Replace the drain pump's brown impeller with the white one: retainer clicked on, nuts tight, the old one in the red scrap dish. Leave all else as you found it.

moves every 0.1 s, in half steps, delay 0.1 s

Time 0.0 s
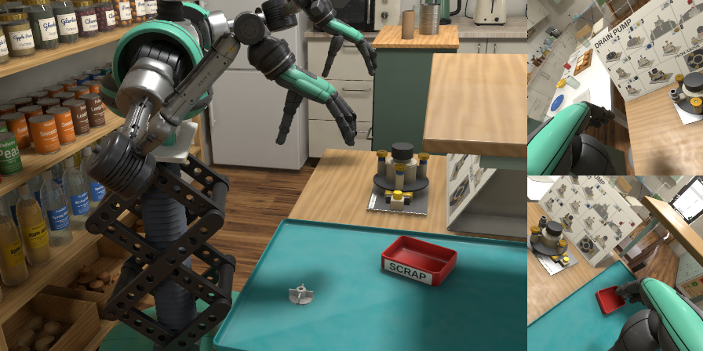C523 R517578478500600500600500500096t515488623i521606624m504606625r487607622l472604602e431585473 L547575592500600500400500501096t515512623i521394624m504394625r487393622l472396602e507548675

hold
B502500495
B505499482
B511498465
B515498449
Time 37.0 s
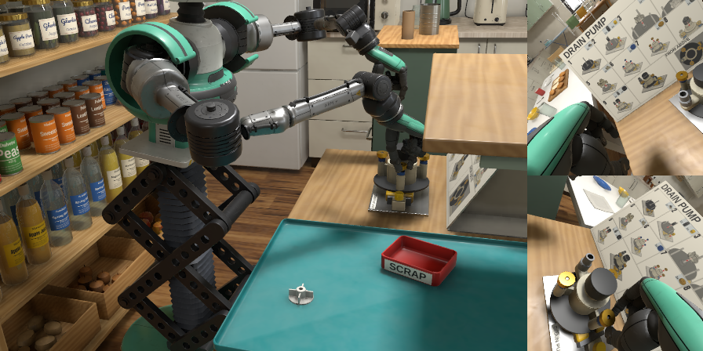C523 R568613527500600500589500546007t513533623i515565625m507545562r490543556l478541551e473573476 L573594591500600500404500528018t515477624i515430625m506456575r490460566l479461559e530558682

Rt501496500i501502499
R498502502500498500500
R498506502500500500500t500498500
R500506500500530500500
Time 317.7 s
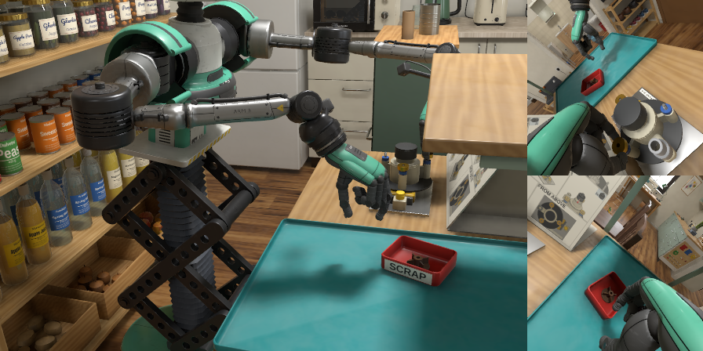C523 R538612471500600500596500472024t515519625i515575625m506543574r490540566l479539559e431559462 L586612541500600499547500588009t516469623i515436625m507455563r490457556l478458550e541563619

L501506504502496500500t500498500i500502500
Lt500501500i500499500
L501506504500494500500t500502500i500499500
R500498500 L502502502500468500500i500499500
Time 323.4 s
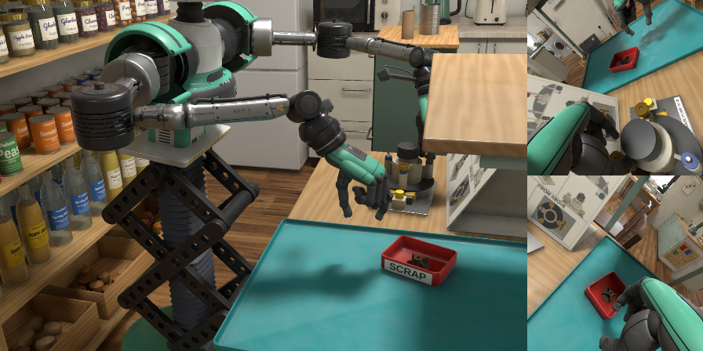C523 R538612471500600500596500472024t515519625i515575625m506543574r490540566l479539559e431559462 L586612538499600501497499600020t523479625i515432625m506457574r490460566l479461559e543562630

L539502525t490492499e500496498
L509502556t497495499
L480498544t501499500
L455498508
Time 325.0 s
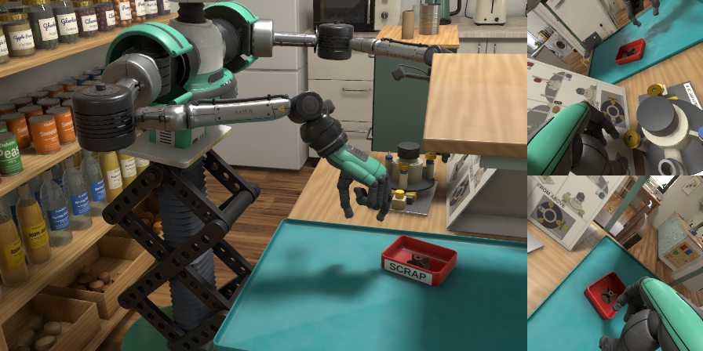C523 R539613471500600500596500472024t515519625i515575625m506543574r490540566l479539559e431560462 L593613544500600500497500600015t513474624i515432625m506457574r490460566l479461559e544562636

L446498497t502501501
L442500499e500488534
L463500477i502508499
L490498448i501508499
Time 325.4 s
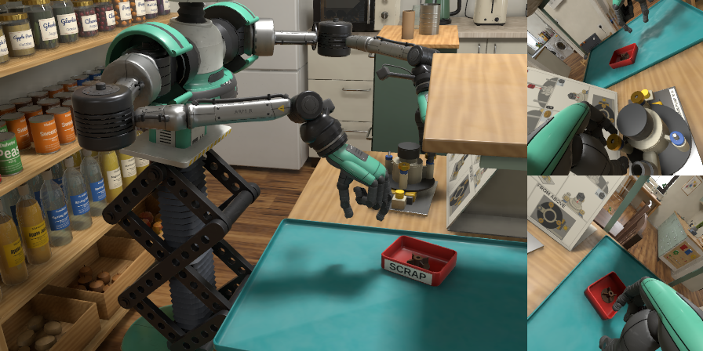C523 R538612471500600500596500472024t515519625i515575625m506543574r490540566l479539559e431559462 L583612543500600500497500600017t515475625i515429626m506457574r490460566l479461559e544561640

L517502458i500502500
L541502491
L556500503i499499500
L559500495t492497499
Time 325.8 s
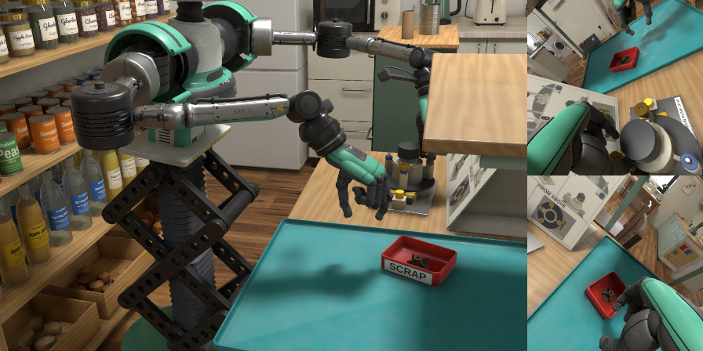C523 R538612471500600500596500472024t515519625i515575625m506543574r490540566l479539559e431559462 L587612537499600501497499600020t523479625i516432626m506457574r490460566l479461559e543562630

L540500489t490492498
hold
L502498498t500499500
Lt502501501
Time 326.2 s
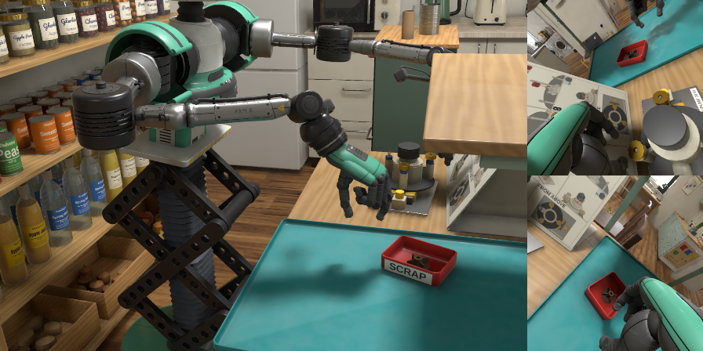C523 R539612471500600500596500472024t515519625i515575625m506543574r490540566l479539559e431559462 L593613536499600500498500600015t513474624i515432625m506457574r490460566l479461559e542563624

hold
L501500506t501500500
L502500534
L496500562500502500500
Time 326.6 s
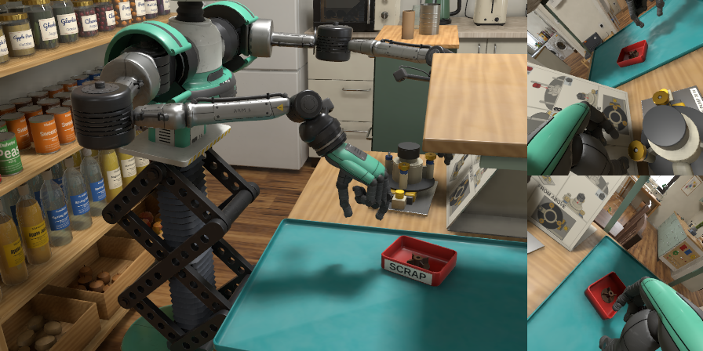C523 R538612471500600500596500472024t515519625i515575625m506543574r490540566l479539559e431559462 L593612537500600500498500600015t515475624i515432625m506457574r490460566l479461559e543563627

L478498546e510494564
L459498509
L446498495
L444500499
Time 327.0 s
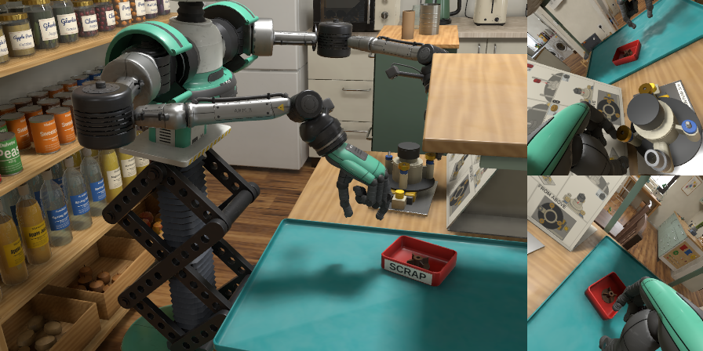C523 R539612471500600500596500472024t515519625i515575625m506543574r490540566l479539559e431559462 L589612544501600500498500600018t515475624i514427626m506457574r490460566l479461559e544562638

L461500475i502508499
L488498448i501509499
L517500458i500502500
L543502491
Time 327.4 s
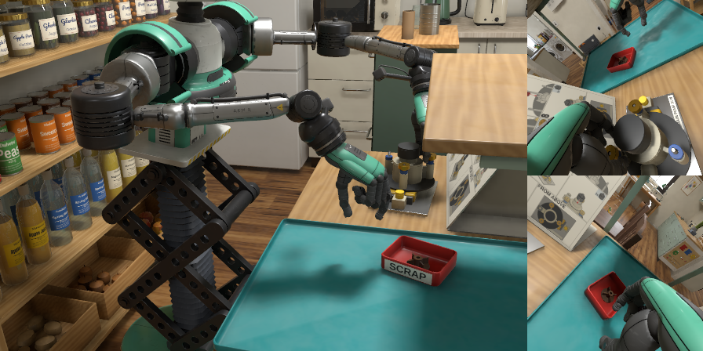C523 R538612471500600500596500472024t515519625i515575625m506543574r490540566l479539559e431559462 L583612537500600500499500600015t515475624i515433625m506457574r490460566l479461559e543562633

L558500501
L561500500t491497500
L537502525t490491499e502496496
L509502556
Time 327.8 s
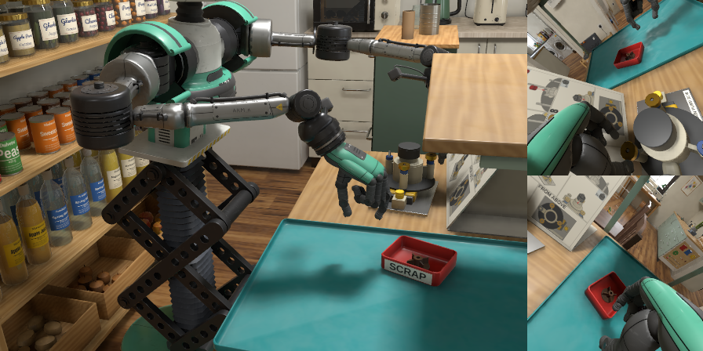C523 R538612471500600500596500472024t515519625i515575625m506543574r490540566l479539559e431559462 L593612537499600500498500600017t515477625i515432625m506457574r490460566l479461559e543563627

L480498546t501499500
L456496511
L446498497t502501500
L444500499
